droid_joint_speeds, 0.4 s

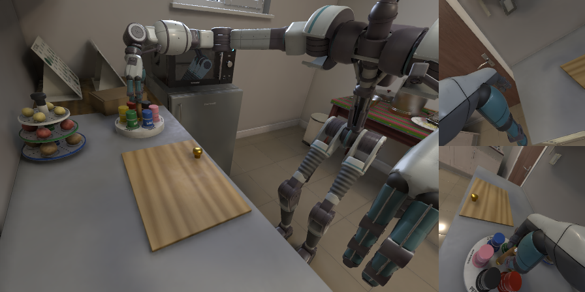R joints 88 71 -60 73 112 -71 -60, 726 -586 964, -1 -1 -100, 57 82 -1, 20, tips 21 35 153, 30 74 155, 6 75 155. L joints 82 60 -42 115 56 -86 42, 720 318 1080, 0 0 -100, -100 0 0, 119, tips 22 14 152, 30 -130 154, 6 -130 154. Torso joints 454. Base. Camera 1030 312 1311, -56 -63 -53, -78 61 10

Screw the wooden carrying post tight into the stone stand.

[-0.08, 0.27, -0.10, 0.58, -0.84, 0.68, 1.86, 1.00, 0.003, 0.039, -0.010, 0.000, -0.032, -0.009, 0.000, -0.004, -0.006, 0.00, 0.00, 0.00, 0.01, 0.00, -0.01, 0.01, 0.00, 0.000, 0.000, 0.000, 0.000, 0.000, 0.000, 0.000, 0.000, 0.000, 0.000, 0.000, 0.000, 0.000]
